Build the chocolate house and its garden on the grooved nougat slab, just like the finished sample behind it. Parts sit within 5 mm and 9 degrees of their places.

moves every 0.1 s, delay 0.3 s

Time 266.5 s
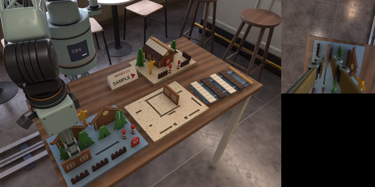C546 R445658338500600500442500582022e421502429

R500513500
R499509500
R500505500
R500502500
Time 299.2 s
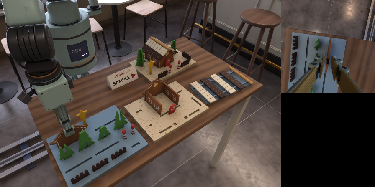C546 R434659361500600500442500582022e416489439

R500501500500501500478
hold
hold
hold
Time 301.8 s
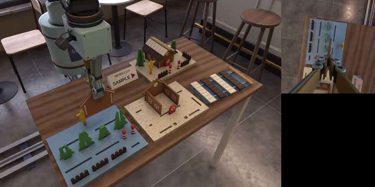C546 R469625375496600497443500582006e433473465

R550510521
R550510520499500499500
R550509520499500499500
R550510520
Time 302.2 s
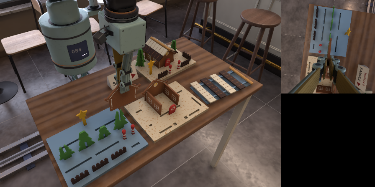C546 R490628383495600497443499582006e445476467

R549511520500500500500
R549510520
R545510519
R540510516
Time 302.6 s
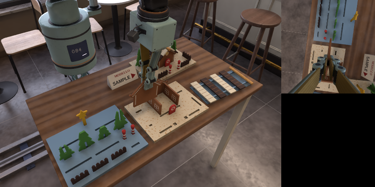C546 R510633391494600496443500582006e457480470

R530508512
R521507508
R510505504
R503505502
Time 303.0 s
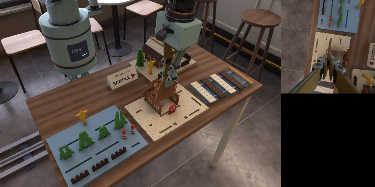C546 R528637398493600496443499583006e468485472

R500504501
R500503500
hold
hold
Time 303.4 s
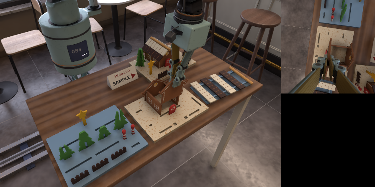C546 R532639400494600496443500582006e470486472

hold
R500502500499500500500
R500505500
R500511501
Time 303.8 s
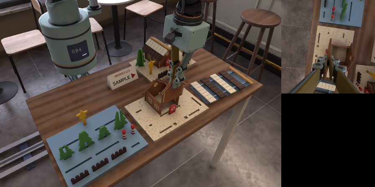C546 R532640400494600496443500582006e470486471

R500516500500501501500
R500523500501501501500
R501526499502500501500
R501523499502500501500
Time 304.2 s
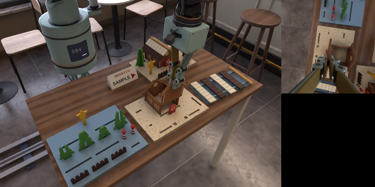C546 R532643400494600495444501583006e471488470

R501519499502500501500
R500512499501500501500
R500509499
R500505500
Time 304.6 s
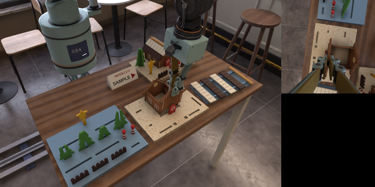C546 R533652399492600498444497583006e475495466

R500502500500500500500
hold
hold
hold
